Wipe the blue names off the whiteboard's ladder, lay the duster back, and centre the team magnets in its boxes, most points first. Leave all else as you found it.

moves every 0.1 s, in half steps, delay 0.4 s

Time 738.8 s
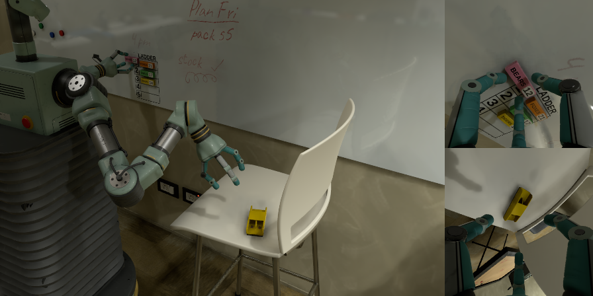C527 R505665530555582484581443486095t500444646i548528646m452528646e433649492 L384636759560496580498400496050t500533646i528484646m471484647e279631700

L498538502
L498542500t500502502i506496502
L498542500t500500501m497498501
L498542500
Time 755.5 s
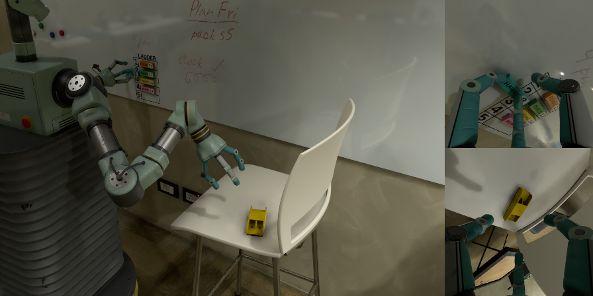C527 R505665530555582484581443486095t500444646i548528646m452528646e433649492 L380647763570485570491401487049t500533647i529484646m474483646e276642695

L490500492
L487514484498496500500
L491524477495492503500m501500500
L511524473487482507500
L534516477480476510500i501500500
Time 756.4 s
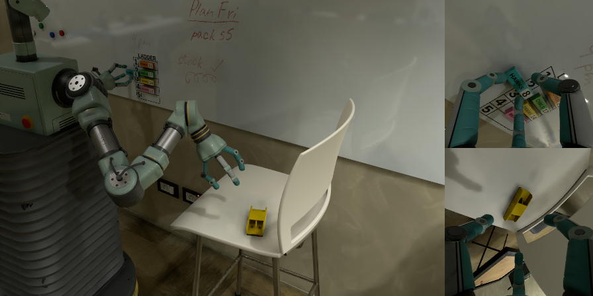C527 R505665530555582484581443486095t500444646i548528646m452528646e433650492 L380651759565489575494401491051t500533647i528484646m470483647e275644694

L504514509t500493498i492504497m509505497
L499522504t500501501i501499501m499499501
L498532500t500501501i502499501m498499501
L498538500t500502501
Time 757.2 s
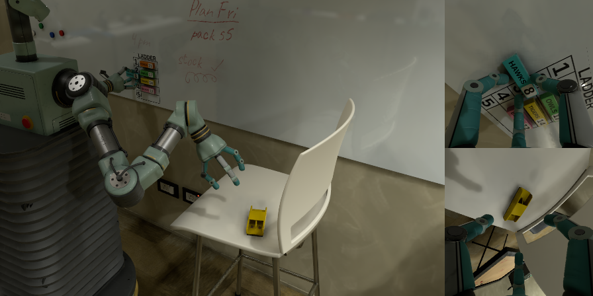C527 R505665530555582484581443486095t500444646i548528646m452528646e433649492 L388657760557500582499400500044t500531647i525486646m475486646e286645696

L498540498
L498540498t500496499e511516494
L498542498t500496499
L498540498t500496499
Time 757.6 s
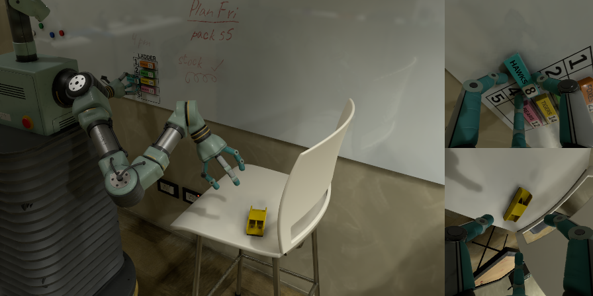C527 R505665530555582484581443486095t500444646i548528646m452528646e433649492 L388664760557500582500400500047t500533647i526485646m474485647e287649694

L498540498t500496499
L498540498
L498540498
L498542498t500496499
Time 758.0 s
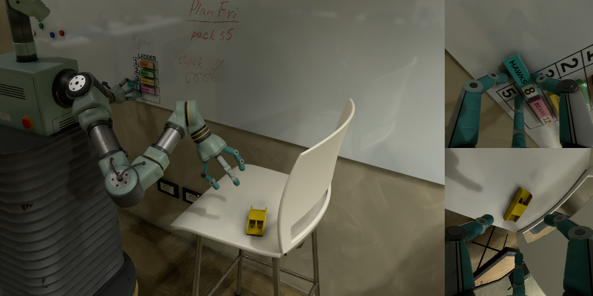C527 R505665530555582484581443486095t500444646i548528646m452528646e433650492 L388671760557500582500400500046t500532647i526485646m474485647e289652693

L498540500
L500538498
L498528500
L498518500t500500499i502498500m497498500
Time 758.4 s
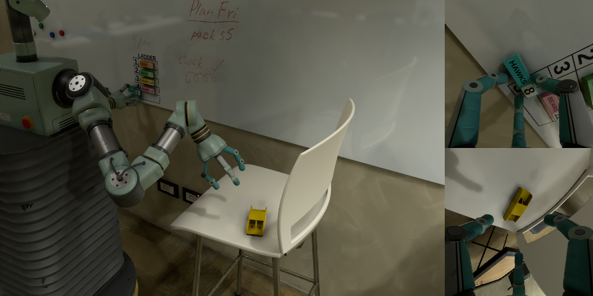C527 R505665530555582484581443486095t500444646i548528646m452528646e433649492 L388678760557500582500400500045t500531647i526485646m474485647e290656691

Lt500501499
Lt500501499m498499500
hold
L498498498t500499500
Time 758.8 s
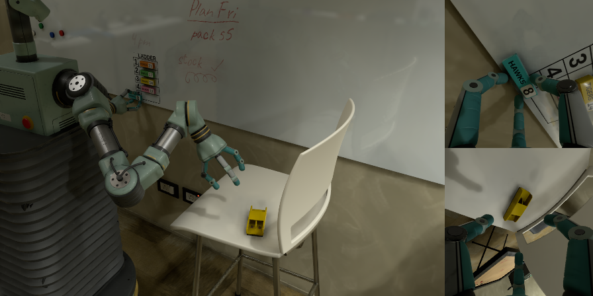C527 R505665530555582484581443486095t500444646i548528646m452528646e433649492 L388685760557500582500400500044t500530647i526485646m474485647e293659689

Lt500499500
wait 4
Lt500499500
hold
L496498501
hold
hold
hold
L493494493
L487492486502502500500
L473482487507508496500
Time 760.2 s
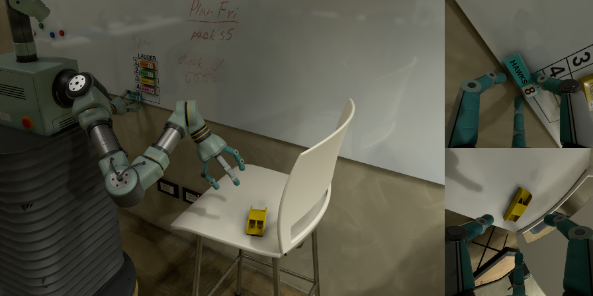C527 R505665530555582484581443486095t500444646i548528646m452528646e433649492 L388686760557500582500400500050t500533646i528483646m471484647e293660688

L458472492515516493500
L448462504520522488500t500501500
L449462510522526487500
L464472513516522491500
L482484512
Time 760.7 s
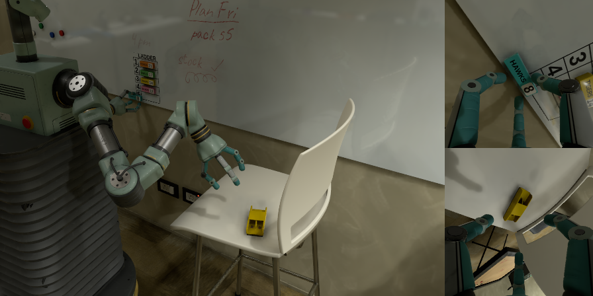C527 R505665530555582484581443486095t500444646i548528646m452528646e433649492 L386685758558499581499400499050t500532646i528483646m471484647e290660688

L495492505
L498494502502502500500
hold
hold
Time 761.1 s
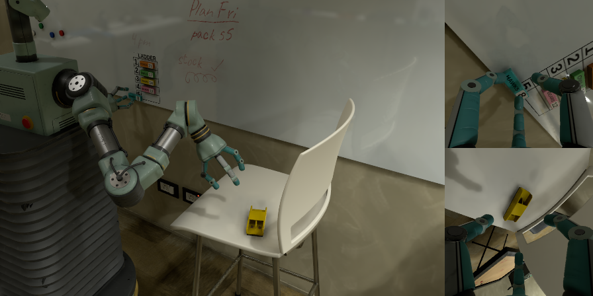C527 R505665530555582484581443486095t500444646i548528646m452528646e433649492 L378679760568486572492401488050t500533646i528483646m471484647e282657689

hold
L498498500
L504498507
L511496512
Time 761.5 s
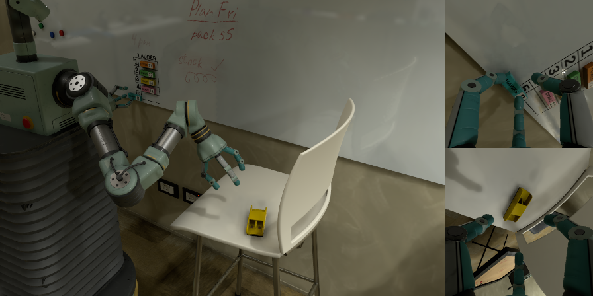C527 R505665530555582484581443486095t500444646i548528646m452528646e433650492 L378678760570485570491401487050t500533646i528483646m471484647e281656689

L513496514
L513496512
hold
L505496503
L504496501
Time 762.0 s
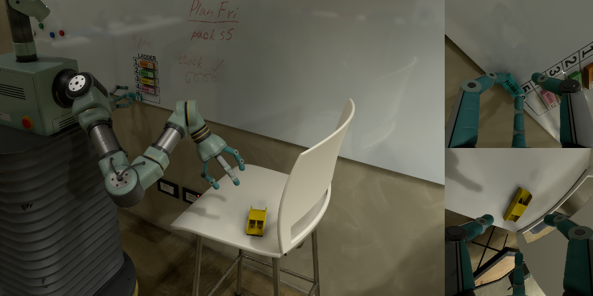C527 R505665530555582484581443486095t500444646i548528646m452528646e433650492 L379678761570485570491401487050t500533646i528483646m471484647e283656689

L505496497
L509494494m499499501
L516494489
L527494482i499500500m498498501
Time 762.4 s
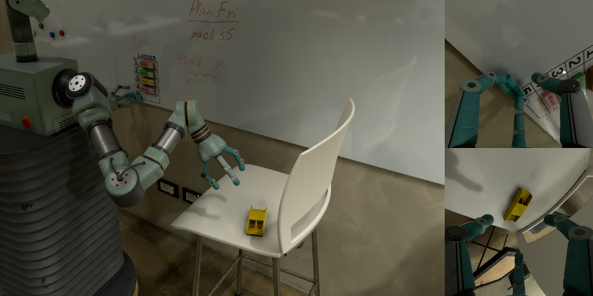C527 R505665530555582484581443486095t500444646i548528646m452528646e433649492 L380678763570485570491401487050t500533646i528483646m472484646e285656690

L536494477
L543494471m498498501
L549494468i497501500m498498501
L552496463
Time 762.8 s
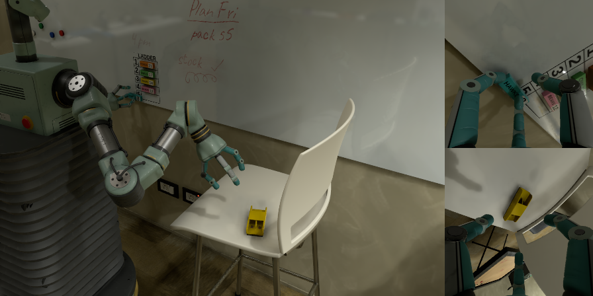C527 R505665531555582484581443486095t500444646i548528646m452528646e433649492 L381678762570485570492401487050t500533646i530483647m473484646e285656690

L554496463i496501499
L552496465i496501499m499498501
L548494466i495501499m499498501
L541494471
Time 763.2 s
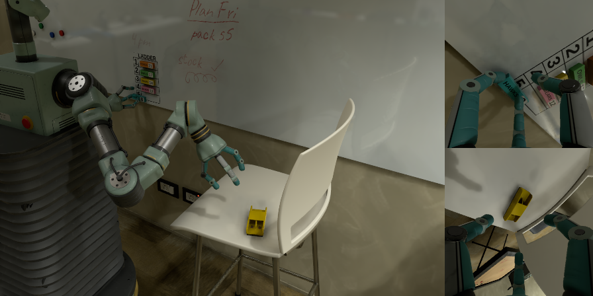C527 R505665530555582484581443486095t500444646i548528646m452528646e433649492 L388678758570485570492401487052t500533646i531483647m471484646e288658689

L532494477
L522496486m500498501
L515496491
L507496496
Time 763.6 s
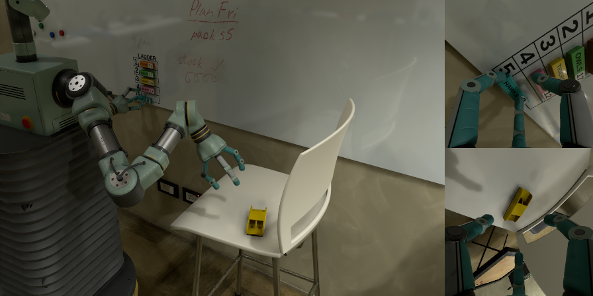C527 R505665530555582484581443486095t500444646i548528646m452528646e433649492 L396678752570485570492401487051t500533646i530484647m471484646e294661687

Li498500500
hold
hold
L495496497m499499501
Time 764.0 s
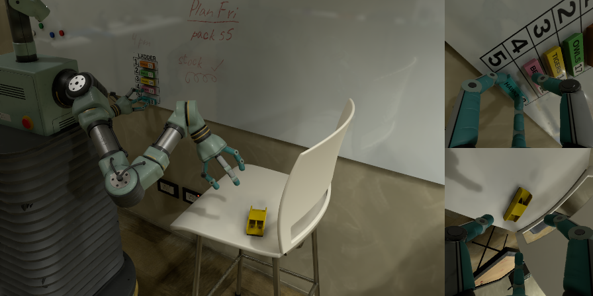C527 R505665530555582484581443486095t500444646i548528646m452528646e433649492 L400678749570485570492401487050t500533646i528484647m471483647e297662687

L491500494i497500499
L487514484502496498500
L489526476503492495500m500501499
L508532470506482489500i499500500m501501499
L528526474509474484500i501500500
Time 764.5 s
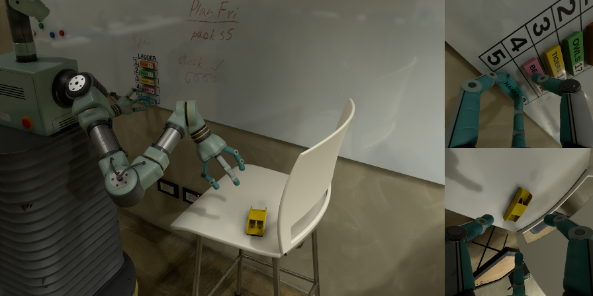C527 R505665530555582484581443486095t500444646i548528646m452528646e433649492 L401678748570485570492401487051t500533646i529484647m472483647e297662686

L540518486507474486500i502500500
L535508501506480491500
L522496510
L510486510
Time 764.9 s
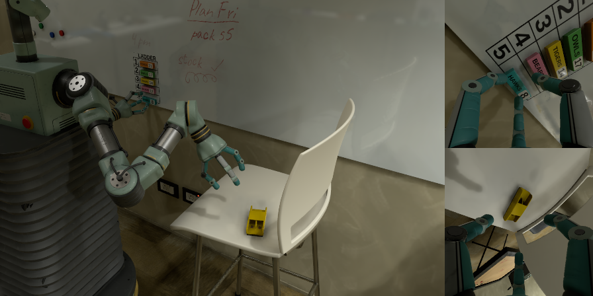C527 R505665530555582484581443486095t500444646i548528646m452528646e433649492 L400681746566482573490402485049t500533646i526484646m471483647e298666683

L501478506
L500474502m500501500
L498476500
L498482500i500500501m500502500
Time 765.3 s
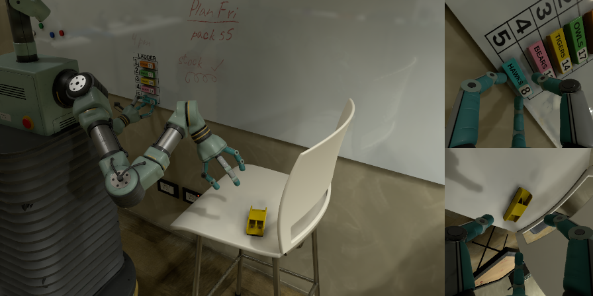C527 R505665530554582484581444486095t500444646i548528646m452528646e433649492 L406684745556475579486403480050t500533646i528484646m471483647e311672677

hold
hold
Lm500503500
Li501501500
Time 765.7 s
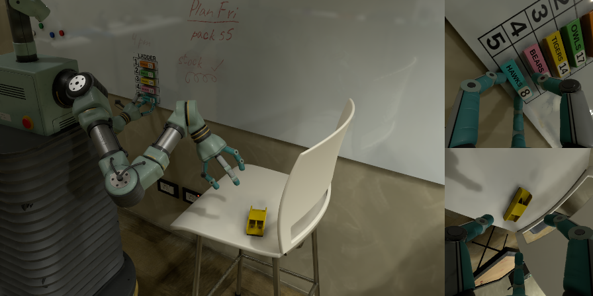C527 R505665530555582484581443486095t500444646i548528646m452528646e433649492 L406681745555475579486403480051t500533646i528483646m471482647e311671678

hold
hold
L495498493
L487498484500500500500t500504500i505498499m496501499
